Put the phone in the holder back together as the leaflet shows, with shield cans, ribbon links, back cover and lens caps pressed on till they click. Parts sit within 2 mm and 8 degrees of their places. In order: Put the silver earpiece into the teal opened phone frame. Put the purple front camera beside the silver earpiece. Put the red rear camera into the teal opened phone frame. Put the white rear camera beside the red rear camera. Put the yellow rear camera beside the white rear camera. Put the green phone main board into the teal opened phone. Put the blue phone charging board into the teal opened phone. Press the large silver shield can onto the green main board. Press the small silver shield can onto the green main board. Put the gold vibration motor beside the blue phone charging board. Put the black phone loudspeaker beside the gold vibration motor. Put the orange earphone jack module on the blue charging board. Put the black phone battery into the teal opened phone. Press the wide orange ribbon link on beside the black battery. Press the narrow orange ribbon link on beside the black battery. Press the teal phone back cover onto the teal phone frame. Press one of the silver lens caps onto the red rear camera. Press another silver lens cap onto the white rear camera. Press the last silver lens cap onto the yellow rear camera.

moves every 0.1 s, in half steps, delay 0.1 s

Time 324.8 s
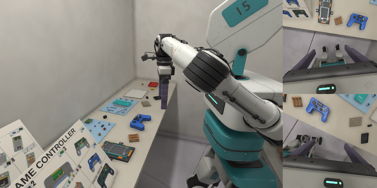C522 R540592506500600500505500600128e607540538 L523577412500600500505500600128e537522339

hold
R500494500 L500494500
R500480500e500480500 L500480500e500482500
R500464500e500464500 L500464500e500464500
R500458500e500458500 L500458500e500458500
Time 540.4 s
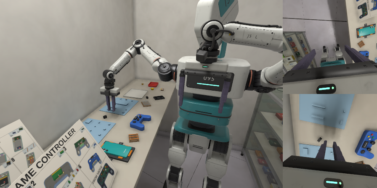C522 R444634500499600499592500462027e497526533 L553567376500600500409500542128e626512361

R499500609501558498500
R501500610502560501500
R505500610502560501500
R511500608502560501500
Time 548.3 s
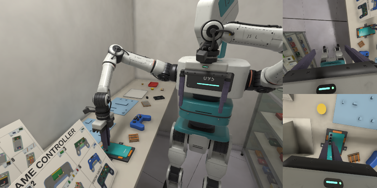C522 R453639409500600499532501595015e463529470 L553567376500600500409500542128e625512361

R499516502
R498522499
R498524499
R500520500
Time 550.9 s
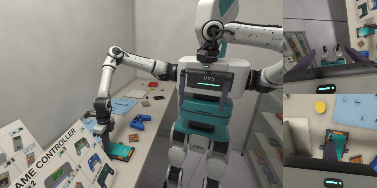C522 R452646409500600500532500595000e462532467 L553567376500600500409500542128e625512361

hold
R500506500
R502490501
R509458500
R522428500
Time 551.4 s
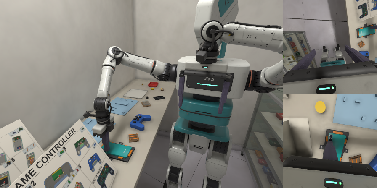C522 R453644409500600500532500595000e463531467 L553567376500600500409500542128e626513361

R546424503
R564436503500500500540
R564452501502500501540
R557468502503500499540
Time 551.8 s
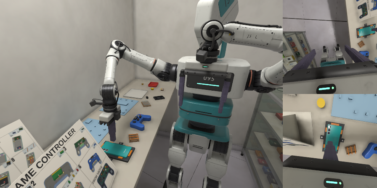C522 R463628409500600499532501595000e466523474 L553567376500600500409500542128e625512361

R539480502501500498540
R522488500501500498540
R511496501501500498540
R504500500500500500539
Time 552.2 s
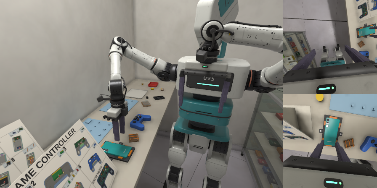C522 R471624409500600500532500595061e468519474 L553567376500600500409500542128e625512361

hold
hold
hold
hold
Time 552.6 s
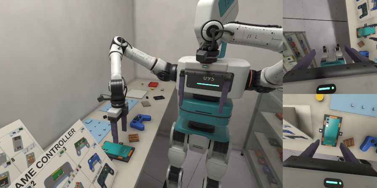C522 R471624409500600500532500595089e468519474 L553567376500600500409500542128e625512361

hold
hold
hold
hold
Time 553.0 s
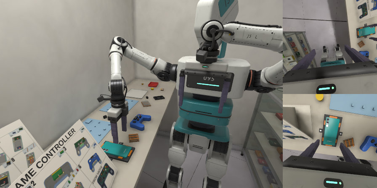C522 R471624409500600500532500595089e468519474 L553567376500600500409500542128e625512361

hold
hold
hold
hold
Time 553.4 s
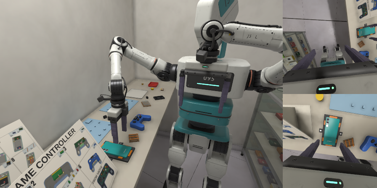C522 R471624409500600500532500595089e468519474 L553567376500600500409500542128e625512361

done
